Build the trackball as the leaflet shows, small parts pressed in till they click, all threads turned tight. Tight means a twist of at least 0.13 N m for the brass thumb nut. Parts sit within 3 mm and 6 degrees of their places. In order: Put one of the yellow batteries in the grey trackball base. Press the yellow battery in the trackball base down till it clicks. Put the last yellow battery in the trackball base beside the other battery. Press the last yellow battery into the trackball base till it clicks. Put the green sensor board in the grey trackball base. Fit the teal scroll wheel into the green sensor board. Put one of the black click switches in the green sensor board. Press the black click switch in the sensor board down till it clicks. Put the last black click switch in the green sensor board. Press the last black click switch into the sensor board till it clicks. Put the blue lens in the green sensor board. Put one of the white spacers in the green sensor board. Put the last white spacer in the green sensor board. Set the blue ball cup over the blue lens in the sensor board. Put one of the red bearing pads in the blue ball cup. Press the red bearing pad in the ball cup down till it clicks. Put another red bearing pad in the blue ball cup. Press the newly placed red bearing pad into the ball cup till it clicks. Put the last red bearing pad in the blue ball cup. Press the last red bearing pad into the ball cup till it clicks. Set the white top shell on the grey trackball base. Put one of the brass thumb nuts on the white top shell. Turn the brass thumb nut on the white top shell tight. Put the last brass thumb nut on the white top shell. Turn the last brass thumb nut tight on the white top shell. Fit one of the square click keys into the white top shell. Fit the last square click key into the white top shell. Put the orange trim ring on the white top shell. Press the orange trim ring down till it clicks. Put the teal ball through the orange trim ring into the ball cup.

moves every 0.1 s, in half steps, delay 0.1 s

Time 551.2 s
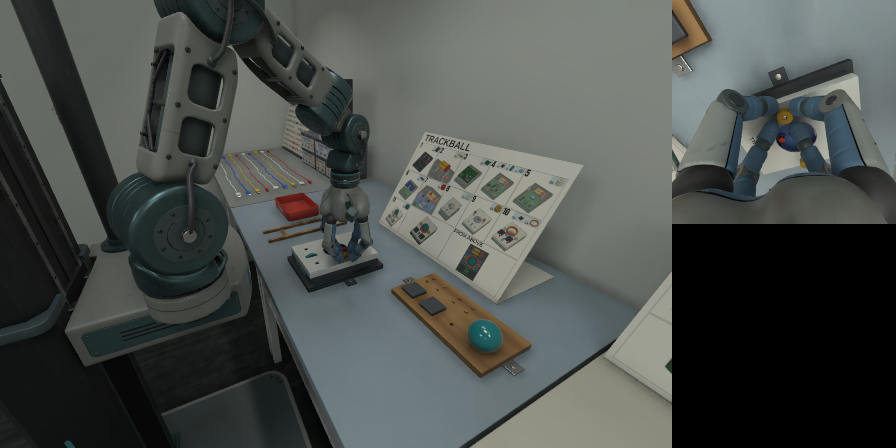C526 R502590397499600500417499555025t500478658i521500657m500522658r478500658e464479356

R500500500500390500500
R500498500500390500500
R500500500500396500500
R500500500500434500500
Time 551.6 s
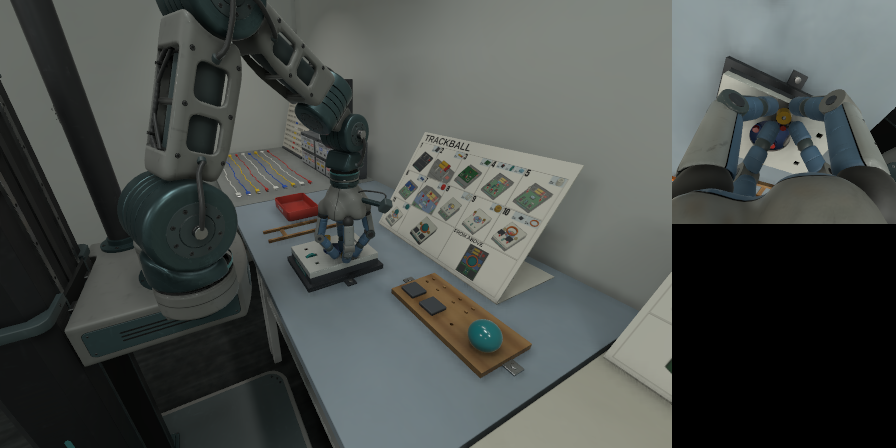C526 R502590397499600500403499477025t500478658i521500657m500522658r478500658e465478356

hold
hold
hold
R500500500500500500500t500506500i495500500m500494500r505500500
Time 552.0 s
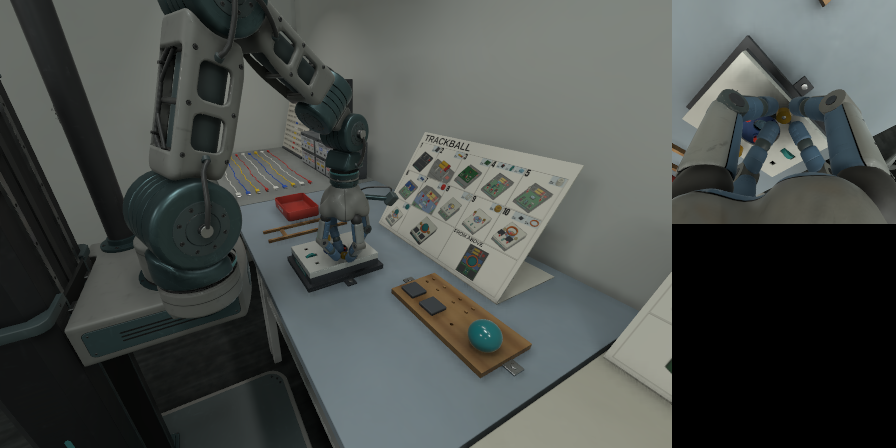C526 R502590397499600500414499450025t500478658i521500657m500522658r478500658e465478356

hold
R500502500t500506500i495500500m500494500r505500500
Rt500501500i495500500r506500500
Rt500503498i497500498m500496498r504500498
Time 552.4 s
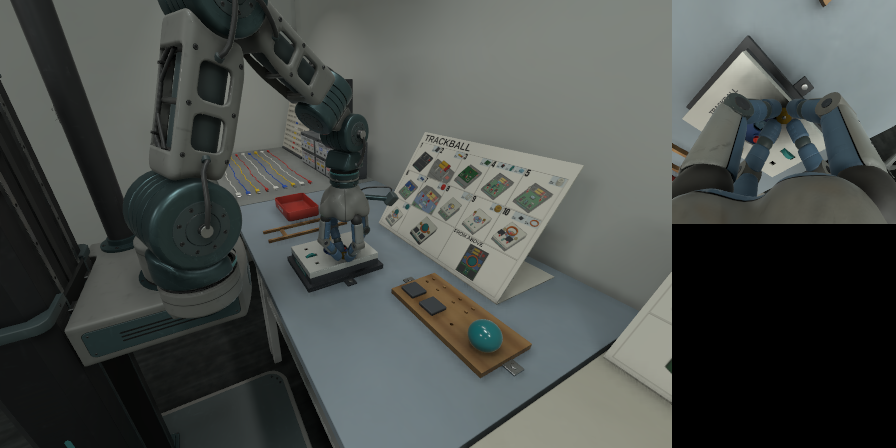C526 R502590397499600500414499449016t500483658i517500658m500518658r482500658e465478356

Rt500506497i493500496m500491495r508500496
Rt500507497i492500496r508500495
hold
R500502500
R500504500
R500504500500506500500
R500504500500542500500e497508501
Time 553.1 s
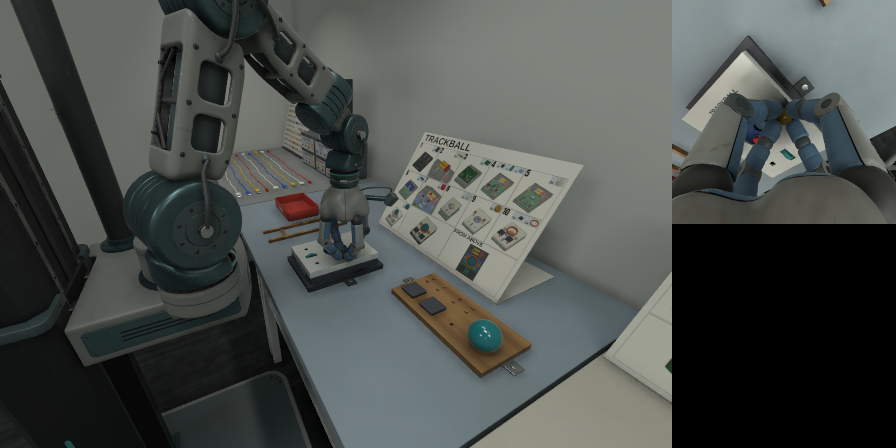C526 R502590397499600500413499450015t500484658i517500657m500517658r483500657e465478357

R500504500500580500500
R500504500500598500500
R500504500500600500500
R500504500500600500500
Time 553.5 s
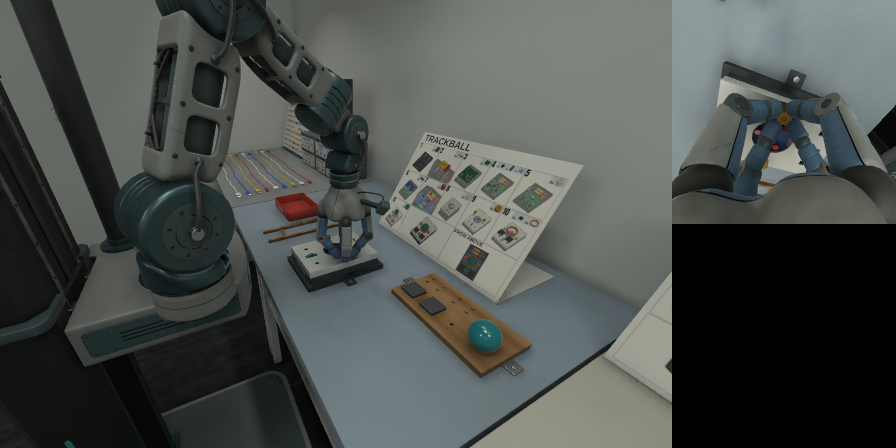C526 R502590397499600500400499504014t500484658i516500657m500517657r483500657e464479356

R500504500500602500500
R500504500499602502500e497506501
R500504500499602502500
R500504500500602500500
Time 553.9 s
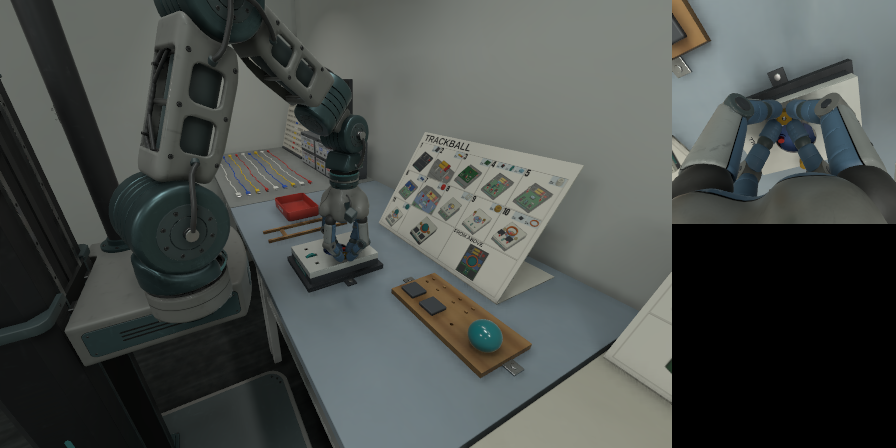C526 R502590397499600500429500571014t500484658i516500657m500517657r483500657e464479356

R502504501500602500500
R502502501500602500500
R502504501500602500500
R502504501500600500500e496508500
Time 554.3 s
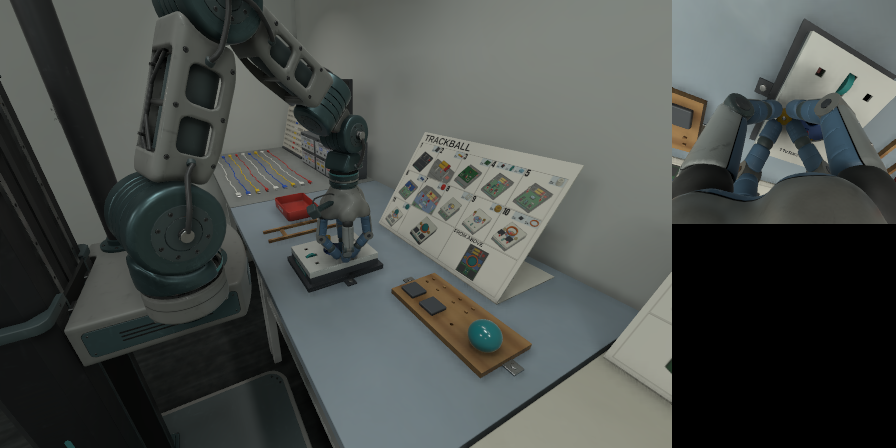C526 R502590397500600500496500600014t500484658i517500657m500517657r483500657e463479356

R502502501499594502500
R502502501499560502500
R502504501500524500500
hold
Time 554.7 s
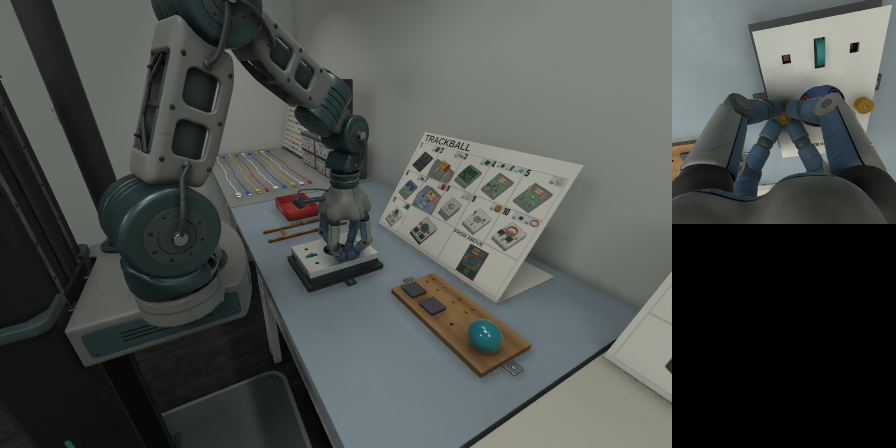C526 R502590397499600500548501588014t500484658i517500657m500517657r483500657e463481356

hold
R500502500500528500500t500506497i490501495m500489495r508501496
R500502500500556500500t500510495i484501491m500484492r514501493
R502502501500566500500t500513493i480501488m500480489r518501490
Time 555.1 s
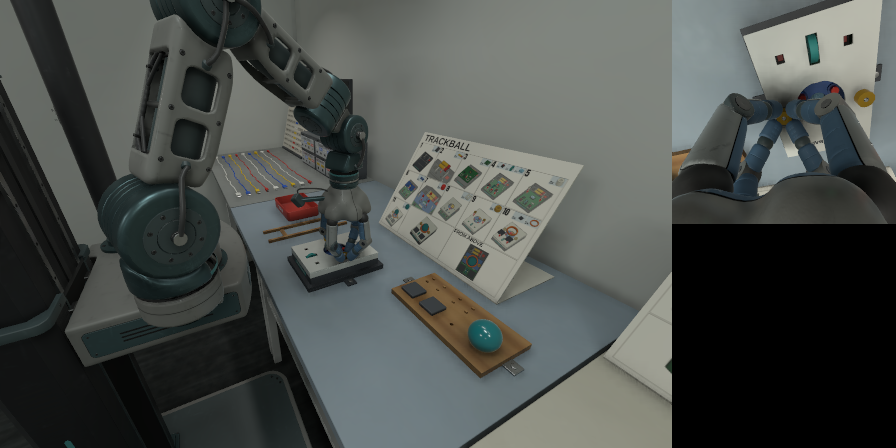C526 R502590397500600500560500580014t500484657i516500657m500517657r484500657e463480356

R502502501500568500500i481501489
R500502500500568500500i481501489
R501502498500568500500r517501491e496504500
R501502498500568500500
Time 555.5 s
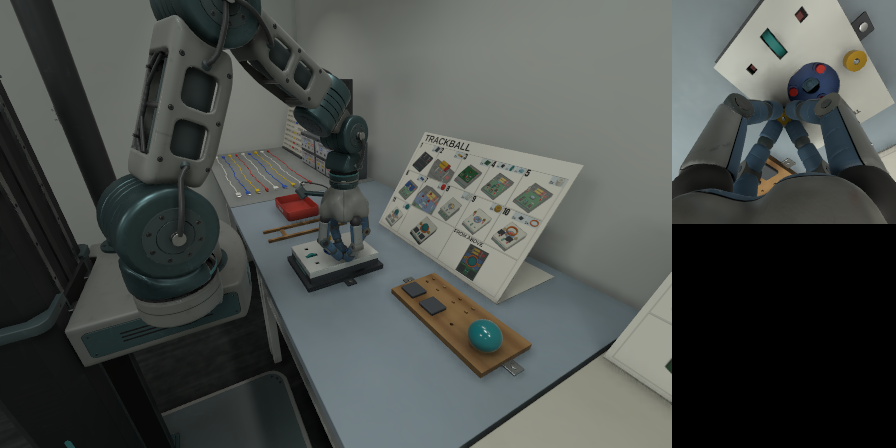C526 R502590397500600500591500541012t500485657i515500657m500516657r484500656e463481356

R500502500500568500500
R501502498500568500500
R501502498500568500500
R501502498500568500500e495508502
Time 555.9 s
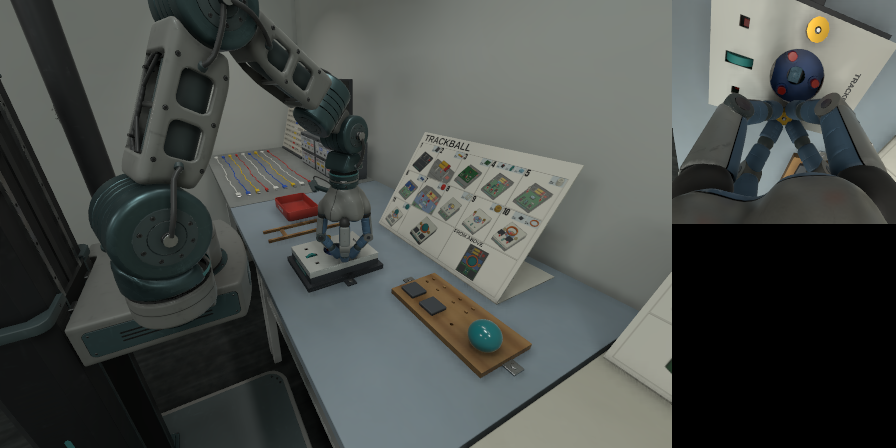C526 R502590397500600500600500492012t500485657i516500657m500516657r484500656e462481356

R501502498499568502500
R501502498500568500500
R501502498500568500500
R501500498500568500500
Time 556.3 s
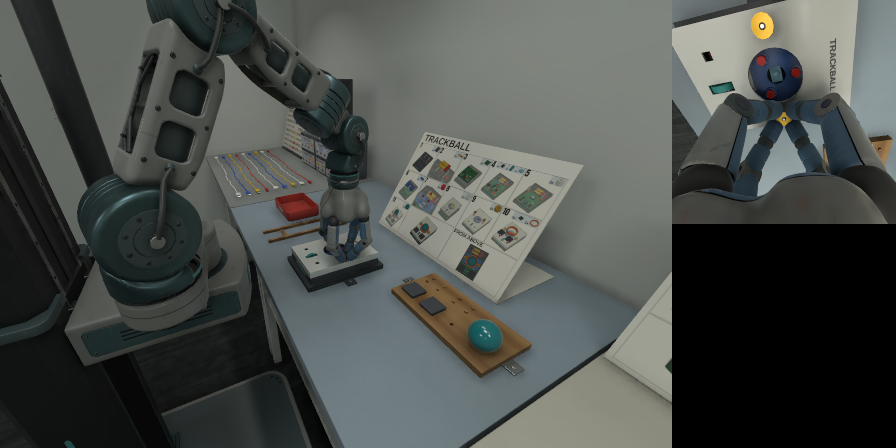C526 R502590397499600500584500445012t500485657i515500657m500516657r484500656e461482356

R501502498500564500500
R501502498500540500500
hold
hold
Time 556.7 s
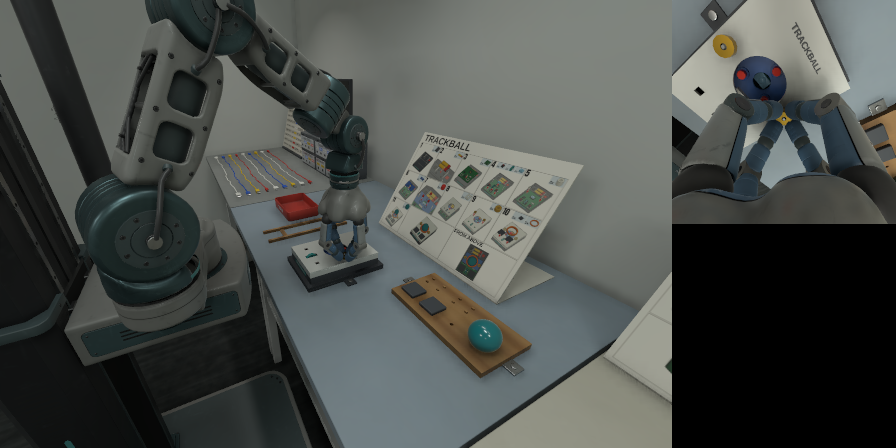C526 R502590397500600500559501419012t500485657i515500657m500516657r484500656e461482356

hold
R500500500500524500500
R500500500500546500500
R501502498500554500500e495510502
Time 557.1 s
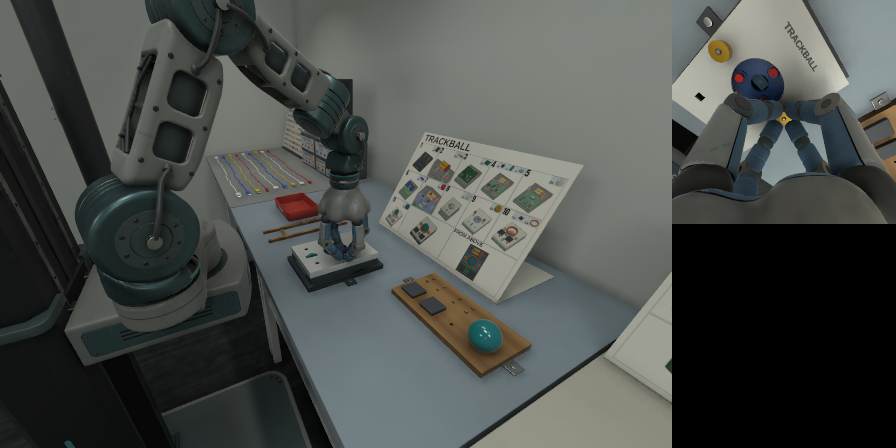C526 R502590397500600500549501413012t500485657i515500656m500516657r484500657e461482356

R501502498500556500500
R500500500500556500500
R501502498499552502500
R501500498500532500500
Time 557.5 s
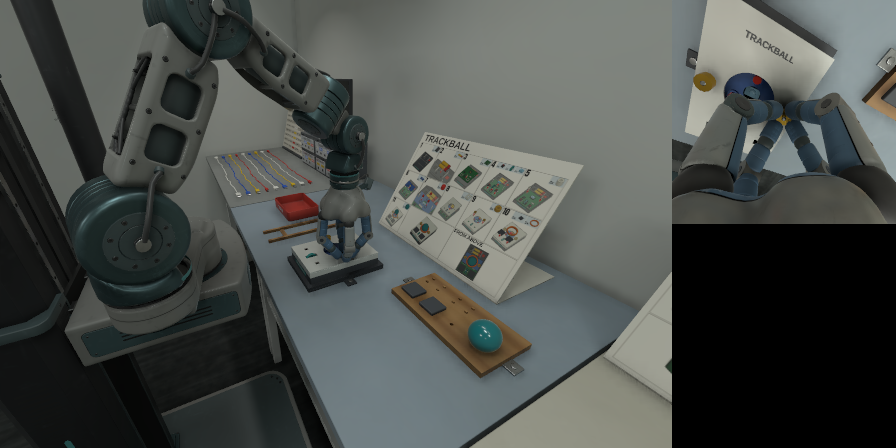C526 R502590397499600500511500401012t500485657i515500656m500516657r484500657e460483356

R500500500500512500500
hold
hold
R501498498t500509496i486501493m500486493r513501494
R501494498t500503499i495500498m500495498r504500498
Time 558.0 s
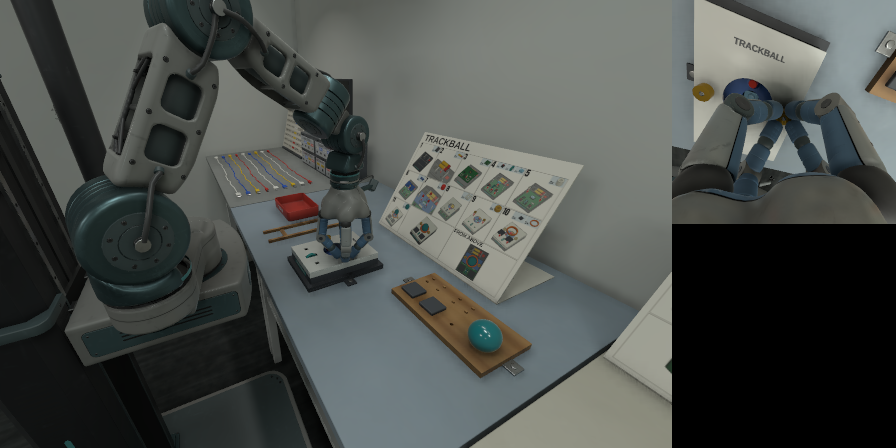C526 R502590397499600500502500400012t500485657i515500656m500516657r484500657e460483356

R501486498t500499500i501500500m500501500r499500500
R500480500t500497500i503500500m500503500r497500500
R500476500t500495500i506500500m500506500r495500500
R500480500t500493500i507500500m500507500r494500500
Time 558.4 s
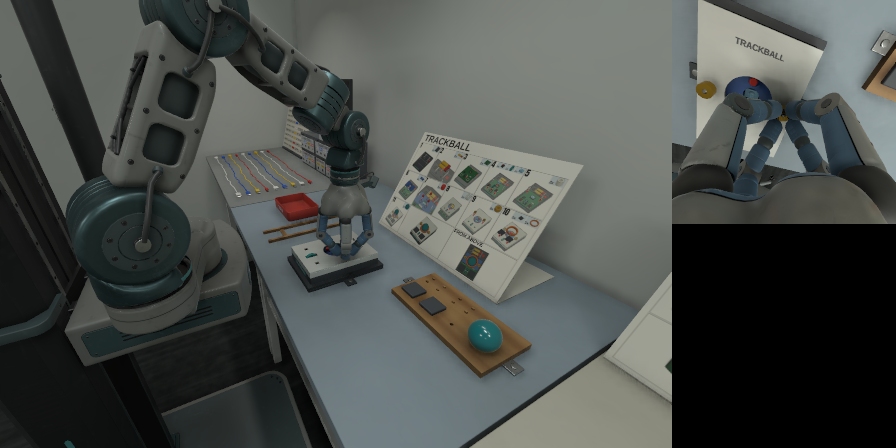C526 R502588397499600500502500400014t500483657i516500656m500516657r483500657e459483355

R500488500i505500501
Ri503500501r497500501
hold
Ri502500500
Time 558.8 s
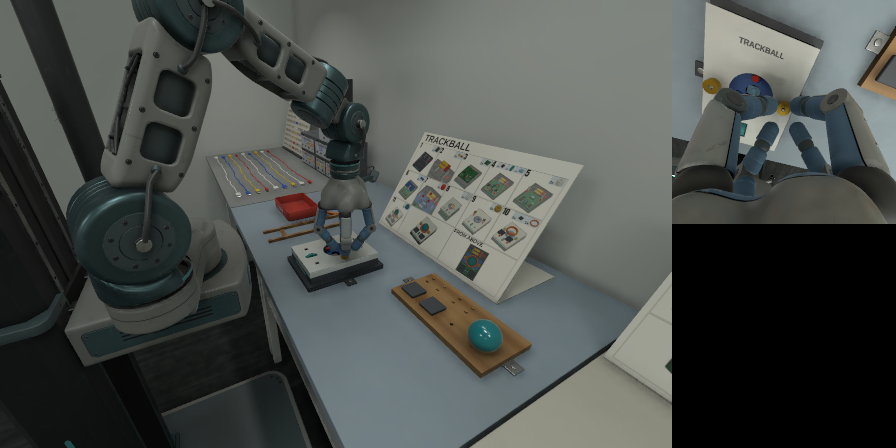C526 R502585397499600500502500400028t500477657i523500657m500523657r477500657e458482354

R500498500i499500500r501500500
R505488498t500504498i494500497m500495498r507500497
R515480492500496500500t500501500i499500500m500501500r501500499
R536488478500486500500t500504499i494500498m500494498r507500497
R559504466500478500500t500507497i488500495m500488495r512500495
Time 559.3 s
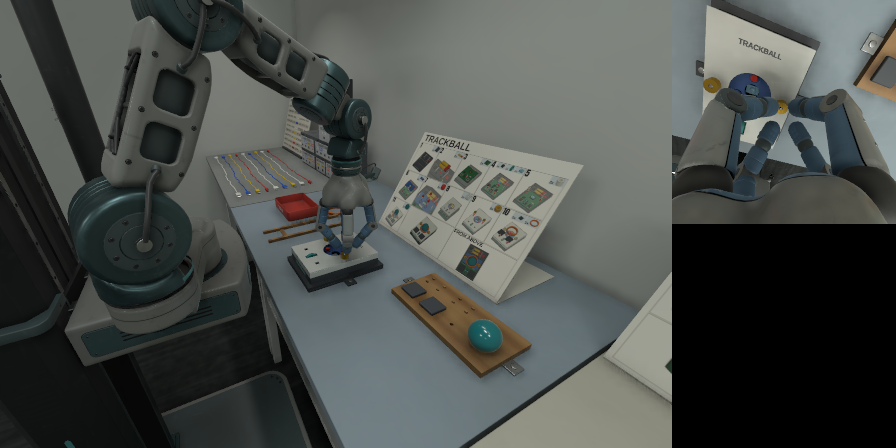C526 R504583396499600500503500400024t500479656i520500656m500521656r480500656e458481354

R573514457500474500500t500511495i484500492m500483492r517500492
R580518452498472499500t500497502i506500503m500505503r494500503
R581518450498470499500i511500505
R582520453501470498500e547530493
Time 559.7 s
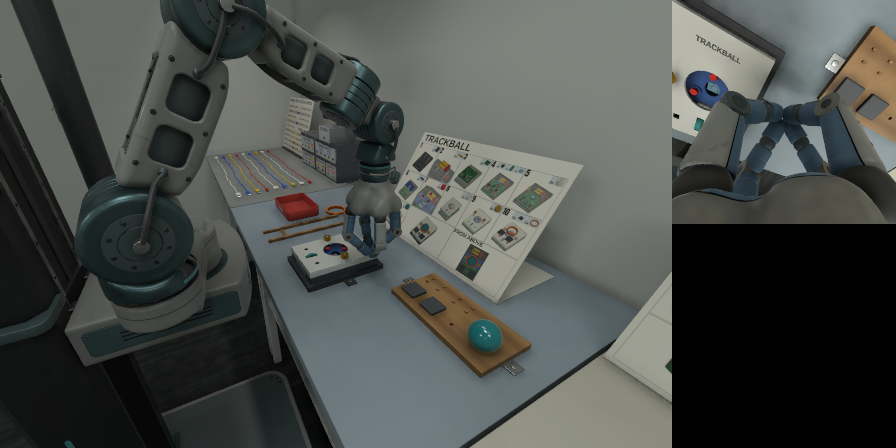C526 R518585387499600500521500402009t500485654i511500653m500513653r489500653e467484353

R575520456501472498500t500497501
R564520459501476498500
R544524476501484498500
R523528487
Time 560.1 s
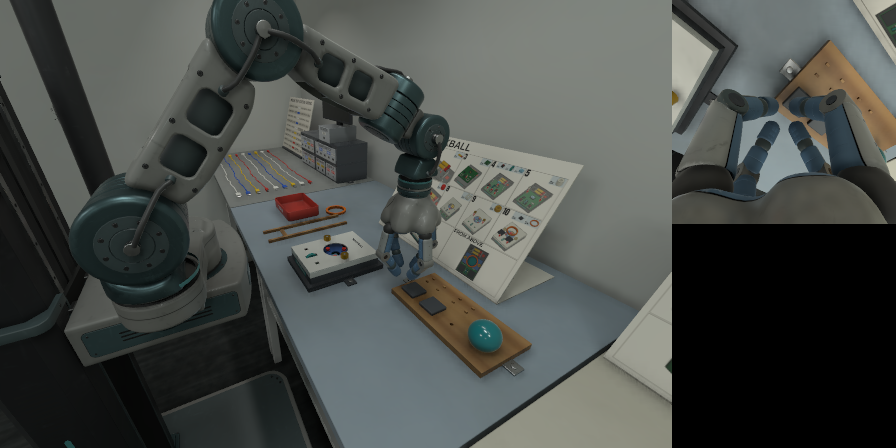C526 R534589378499600500541501409025t500478657i521500657m500522658r479500657e477490351

R506518497
R500506500498500499500
hold
hold
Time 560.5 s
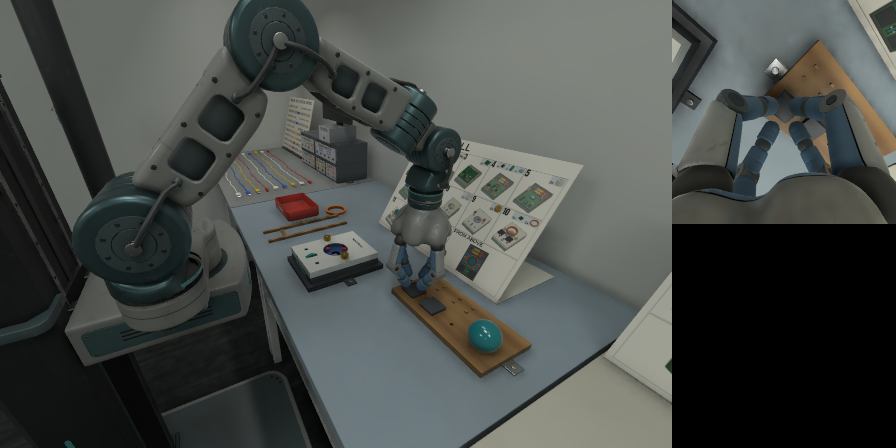C526 R537593376499600500544501410025t500478658i522500657m500522658r479500657e480492352

R501508498
R503518499499500497500
R503520499
R500518500
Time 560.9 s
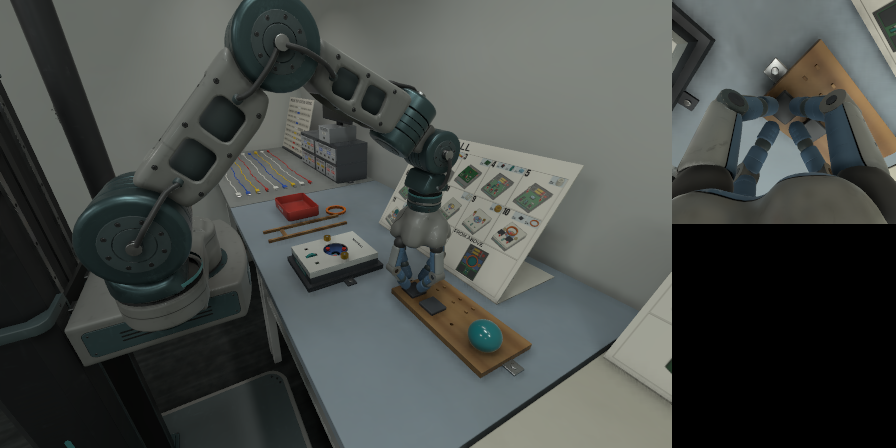C526 R538595376500600500544500410025t500478658i522500657m500522658r479500657e481492352

hold
R500504500
hold
hold
Rt500505500i495500500m500495500r505500500
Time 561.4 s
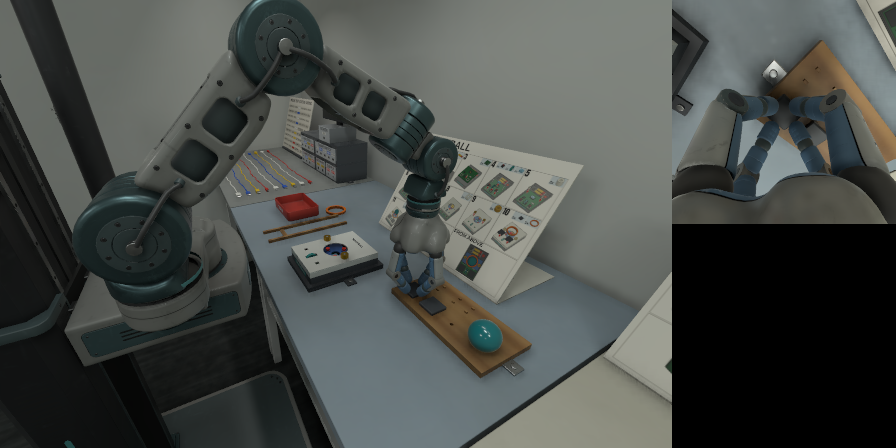C526 R538597376500600500544499410025t500478657i522500657m500522658r479500657e481493352

hold
Rt500505500i495500500m500494500r505500500
Rt500506500m500494500r506500500
Rt500502499i496500498m500496498r503500498
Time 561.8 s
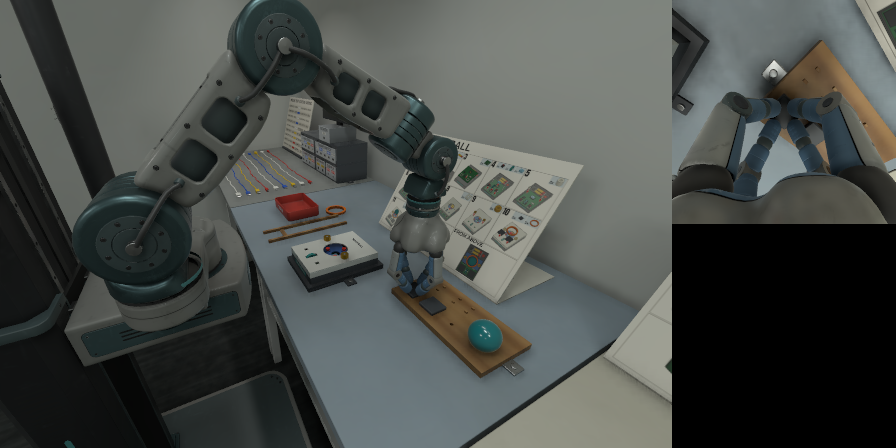C526 R538597376501600500544499410018t500482658i519500658m500519658r482500658e481493352

Rt500505497i492500496m500492496r508500496
Rt500507496i490500495m500489494r510500494
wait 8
R500502500
R500498500
R500492500
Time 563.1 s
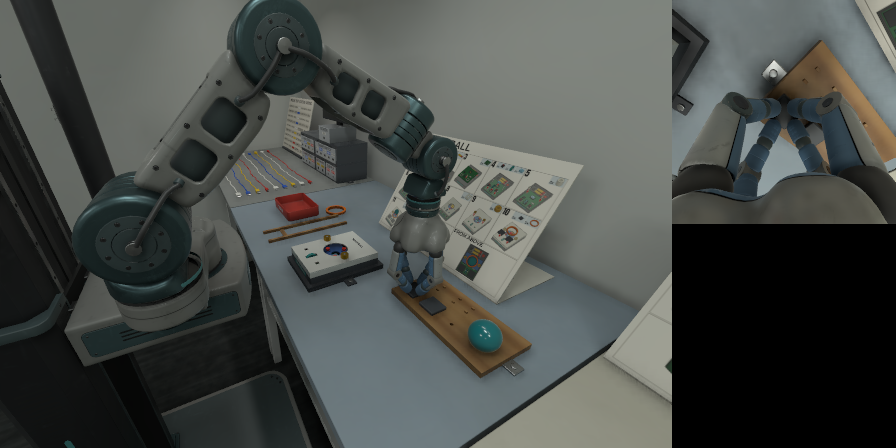C526 R538597376501600500544499410018t500482658i519500658m500519658r482500658e481493352

R500488500
R500486500
R500488500
R500492500
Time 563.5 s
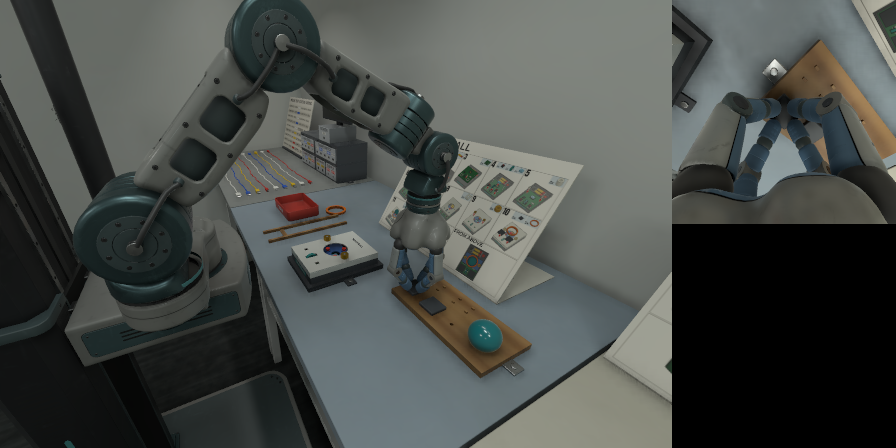C526 R538595376500600500544499410018t500482658i519500658m500519658r482500658e480492352

hold
hold
hold
R494486503
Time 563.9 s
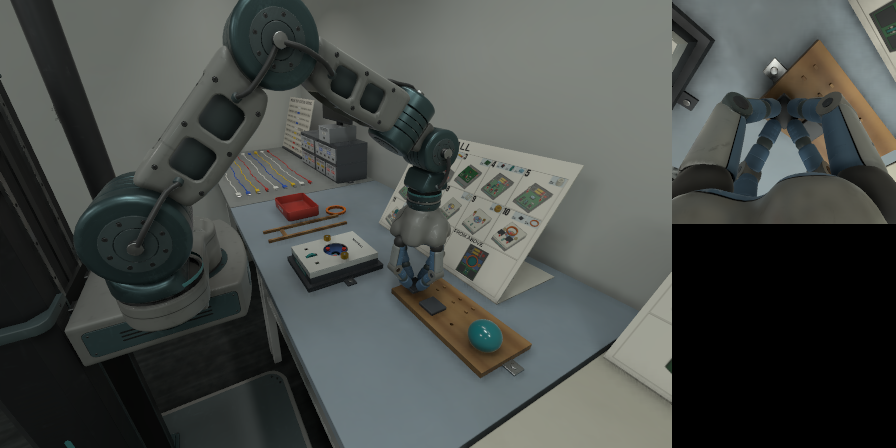C526 R538594376500600500544499410018t500482658i519500658m500519658r482500658e480492352

R483470511
R455468526
R429474540
R414478547
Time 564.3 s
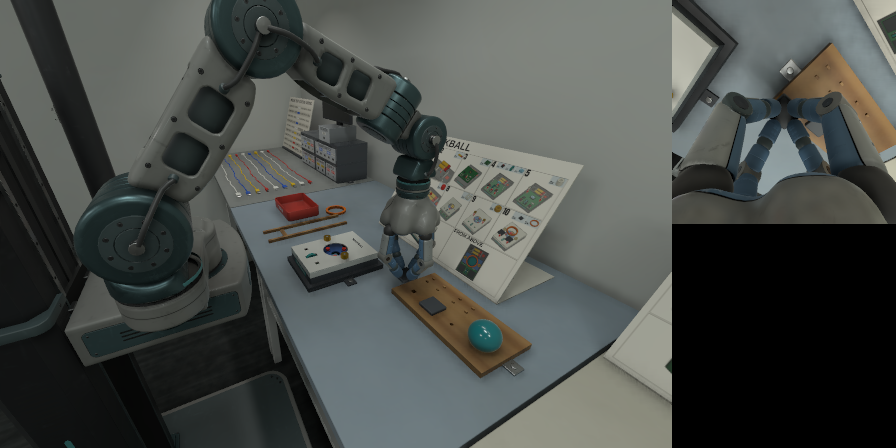C526 R531588380501600500544499410018t500482658i519500658m500519658r482500658e476488352

R410478550
R409478552501502503500e442482503
R408478551
R408478551
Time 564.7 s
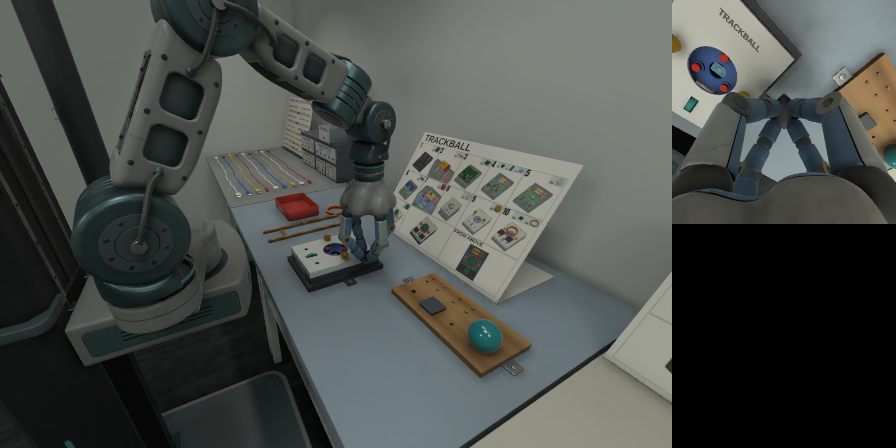C526 R512583391501600500543500410018t500482658i519500658m500519658r482500658e463483353

R409478552
R409478552e472478494
R410480550e486478493
R419492546e499484497
